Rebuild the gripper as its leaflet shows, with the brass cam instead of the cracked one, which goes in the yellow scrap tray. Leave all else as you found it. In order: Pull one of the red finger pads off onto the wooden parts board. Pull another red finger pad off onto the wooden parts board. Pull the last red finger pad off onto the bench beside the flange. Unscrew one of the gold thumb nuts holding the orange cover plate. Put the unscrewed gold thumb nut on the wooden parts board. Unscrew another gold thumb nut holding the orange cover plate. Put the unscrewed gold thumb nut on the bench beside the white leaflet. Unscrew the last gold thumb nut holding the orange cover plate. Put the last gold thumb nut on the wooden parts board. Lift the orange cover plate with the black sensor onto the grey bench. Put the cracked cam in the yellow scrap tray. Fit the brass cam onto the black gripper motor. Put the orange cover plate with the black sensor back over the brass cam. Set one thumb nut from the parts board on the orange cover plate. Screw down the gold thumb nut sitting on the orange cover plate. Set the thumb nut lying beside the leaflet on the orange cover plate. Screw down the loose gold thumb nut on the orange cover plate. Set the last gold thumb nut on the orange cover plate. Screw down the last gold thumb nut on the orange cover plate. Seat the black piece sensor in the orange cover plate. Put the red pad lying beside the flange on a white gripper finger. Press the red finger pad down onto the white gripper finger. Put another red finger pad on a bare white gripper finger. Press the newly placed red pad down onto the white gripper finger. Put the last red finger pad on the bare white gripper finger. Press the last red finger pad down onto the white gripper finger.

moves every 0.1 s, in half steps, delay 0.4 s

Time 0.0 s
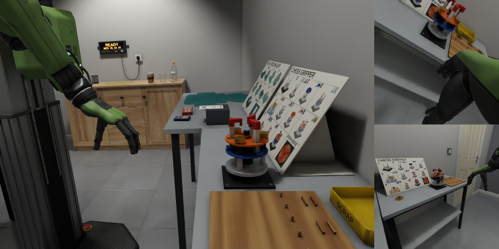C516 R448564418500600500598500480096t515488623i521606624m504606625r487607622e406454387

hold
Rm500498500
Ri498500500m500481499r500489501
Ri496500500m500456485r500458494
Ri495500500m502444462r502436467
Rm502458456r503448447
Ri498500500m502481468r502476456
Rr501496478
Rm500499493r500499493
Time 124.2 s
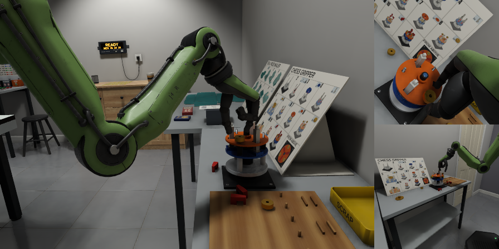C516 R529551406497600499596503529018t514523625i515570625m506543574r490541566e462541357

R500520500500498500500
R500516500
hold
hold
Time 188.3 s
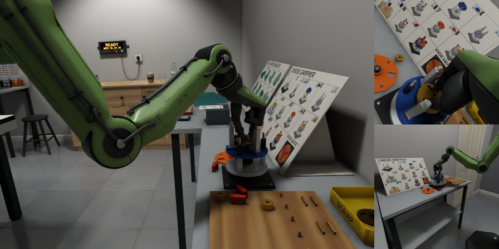C516 R537559416501600498591500541003t515533624i516559625m506545563r490543555e463540363

hold
hold
Rt501505499i501496499
R500502500t500501500i500500501
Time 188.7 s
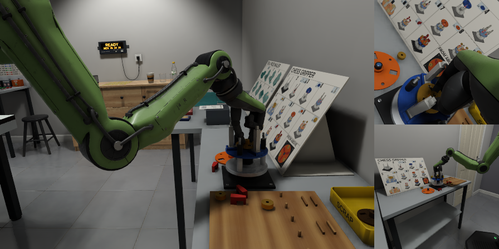C516 R536561416502600497590500543003t516533624i516559625m506545563r490543555e462541363

Rt500498500i500502500
Rt500497500i500503500
Rt500496500i499504499
hold
Rt500498500
Ri499503500
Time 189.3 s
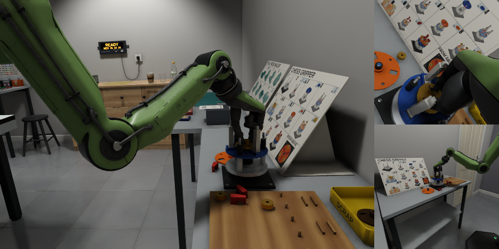C516 R536561416502600498590499543005t516532624i516560626m506545563r490543555e462541363

R502492500
R502478500
R502466500500502500500i500501500
R500464500m500499503r500499503
R500464500m500499504r500499505
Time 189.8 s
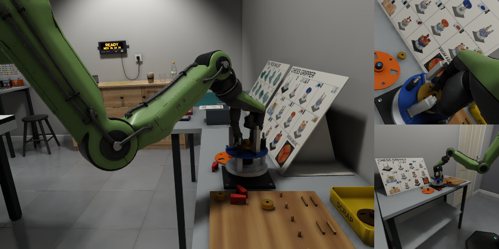C516 R536561416502600498590500543009t516530624i515562625m506545563r490543555e462541363

R500464500m500499508r500499505
R500464500500502500500t499500500r500499506
R500462500m500500504r500499505
R499462512500498500500m500500502r500499505
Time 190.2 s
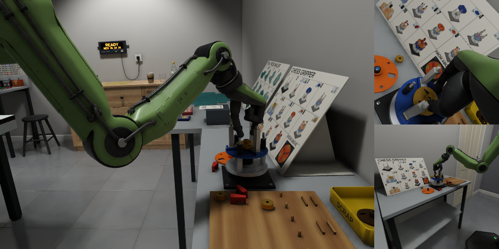C516 R536556416502600497591500542011t516529624i515565625m506545563r490543556e464540364

R495466534500490502500m500500502
R491484562502482502500m500500502
R488512583502474502500m500500502
R485536593502470502500m500500502
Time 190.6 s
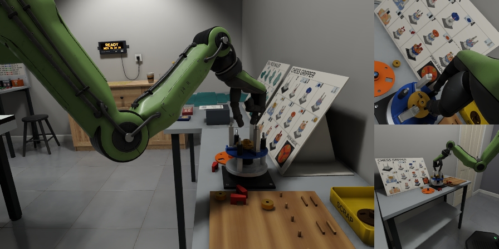C516 R536548416502600498591499541010t515529624i515565625m506543570r490541563e467538366

R485546595502470500500
R485558585502474500500
R489574571502480500500
R492588552502486498500
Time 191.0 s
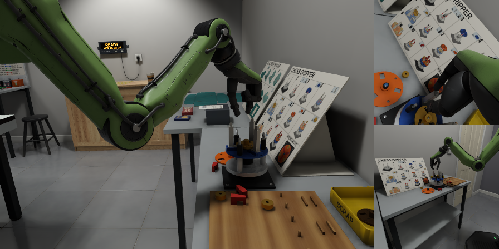C516 R535545427500600499585500552010t515529624i515565625m507543572r490540566e467536375

R494594530
R495586514502500500500
R498568504
R500544500
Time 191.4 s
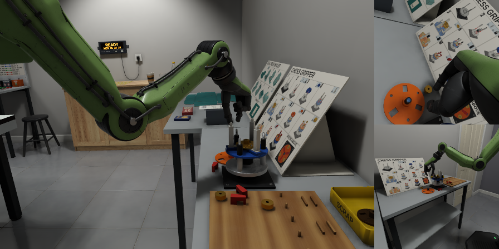C516 R533557445500600499574501567010t515529624i515565625m507543574r490540566e463534385

R500520498
hold
hold
hold
